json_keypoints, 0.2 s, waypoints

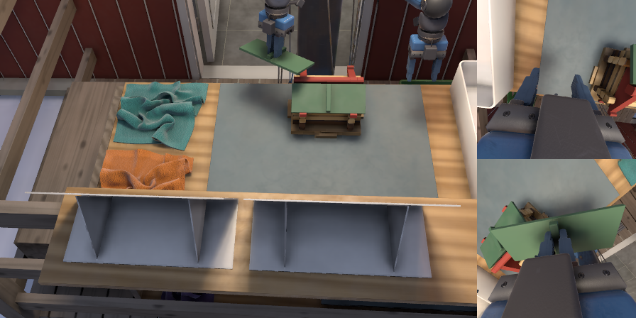R 344 -153 247, 22 -5 -97, -57 -82 -8, 13. L 395 280 199, 26 0 -97, 0 -100 0, 60. Base. Camera 1501 -99 1366, -56 -10 -82, -7 99 -7
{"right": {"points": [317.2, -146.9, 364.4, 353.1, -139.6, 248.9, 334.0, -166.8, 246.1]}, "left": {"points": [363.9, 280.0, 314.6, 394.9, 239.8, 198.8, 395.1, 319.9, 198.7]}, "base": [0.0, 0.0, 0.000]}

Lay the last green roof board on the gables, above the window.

{"right": {"points": [300.1, -91.3, 346.5, 336.7, -86.8, 231.9, 329.0, -105.3, 230.5]}, "left": {"points": [364.3, 279.2, 315.1, 395.4, 239.2, 199.1, 395.7, 319.2, 199.2]}}
